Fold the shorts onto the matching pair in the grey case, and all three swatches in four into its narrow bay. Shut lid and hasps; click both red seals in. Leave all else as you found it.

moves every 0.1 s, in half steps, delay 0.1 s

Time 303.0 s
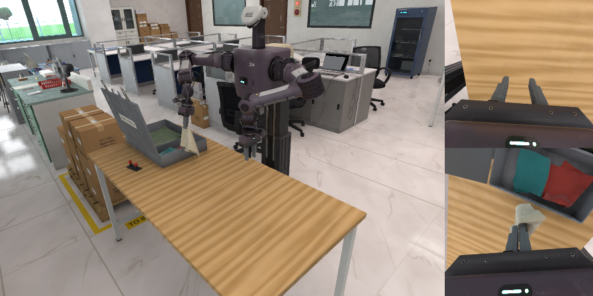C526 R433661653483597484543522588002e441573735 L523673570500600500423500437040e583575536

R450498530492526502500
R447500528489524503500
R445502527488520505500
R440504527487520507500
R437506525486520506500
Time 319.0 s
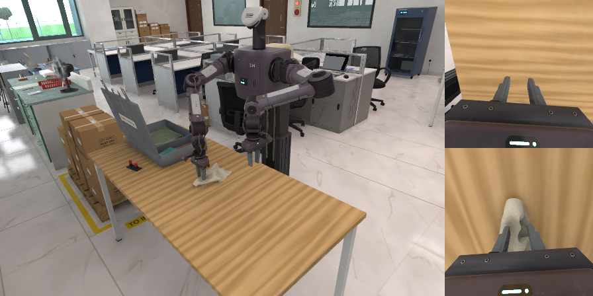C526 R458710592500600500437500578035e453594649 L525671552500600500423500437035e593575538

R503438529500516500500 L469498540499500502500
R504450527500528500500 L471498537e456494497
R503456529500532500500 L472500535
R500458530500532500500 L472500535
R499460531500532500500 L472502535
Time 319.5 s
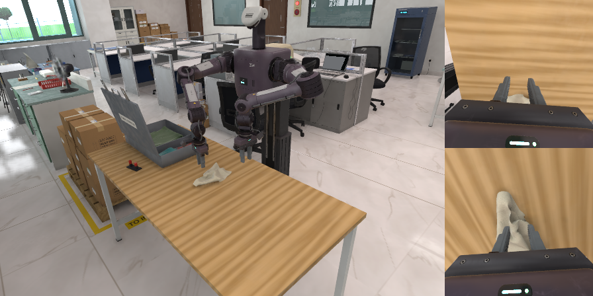C526 R459695599500600500455500589035e444584658 L517671562500600500423500437035e581574536

R498460533500532500500 L471502534
R498464533500534500500 L473502533
R498466533500534500500 L474502532
R499468531501532498500 L474502532
R498470533500532500500 L475502530
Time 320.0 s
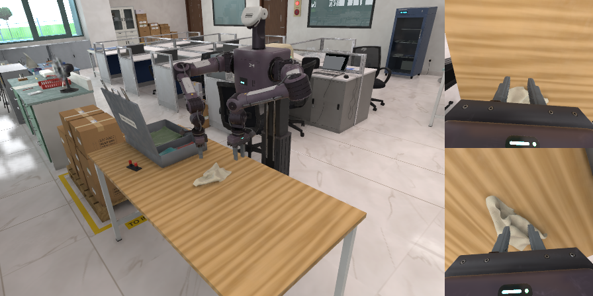C526 R458685607499600500485500599035e438581668 L509672570500600500423500437035e570576537

R498474533500532500500 L476502528
R499476531500532500500e491488522 L476502528
R498478529500532500500 L477502526e460498508
R499480527500532500500 L478500525
R500482525500532500500 L479500523
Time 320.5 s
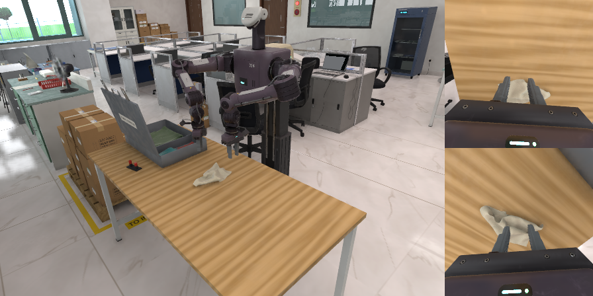C526 R457678615499600500516500599035e435578677 L502673577500600500423500437035e559577539

R500486525501532498500 L480500521
R501488523500532500500 L481500519
R503490520500532500500 L481500519
R503492520500532500500 L481498519
R504492518500532500500 L482498517
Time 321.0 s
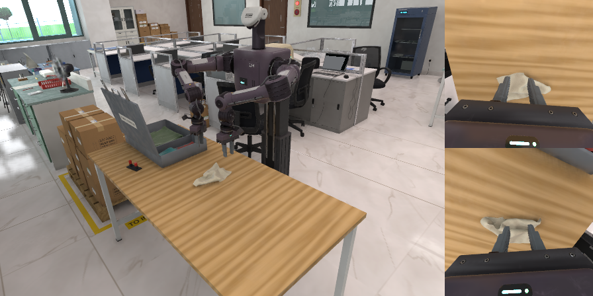C526 R457675621500600500546500589035e433578684 L496673583500600500423500437035e551577541

R504492518500534500500 L485498515
R502494517500534500500e499496506 L486498513
R503494515500532500500e497486505 L484500512
R504496514500528500500e498486504 L487500511
R504498509500524500500e498496504 L491498509
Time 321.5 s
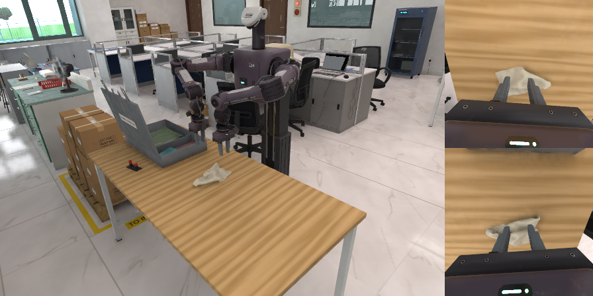C526 R458673625500600500571500571035e432577688 L491673586500600500423500437035e545578544

R502498505500516500500 L493498505
R503498504
hold
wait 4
R503500499 L504498500
hold
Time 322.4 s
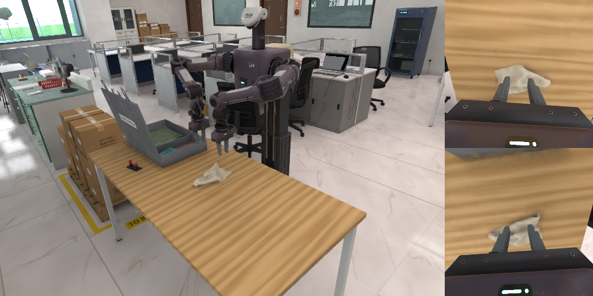C526 R458673626500600500577500564035e432576689 L490673587500600500423500437035e544578544

hold
hold
R501498512 L505514521500498500500
R502500522 L509532543500494500500
R501500532 L511548560500490500500
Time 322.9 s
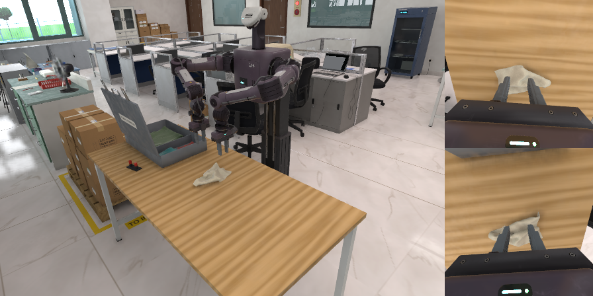C526 R458673626500600500577500564035e432576690 L490674589500600500423500436035e543579545

R498502538 L513560566500486500500
R500502538500502500500 L512568563500484500500e463546530
R504504536 L510572553500486500500
R502506535 L511574540500486500500
R503506533 L508576527500486500500
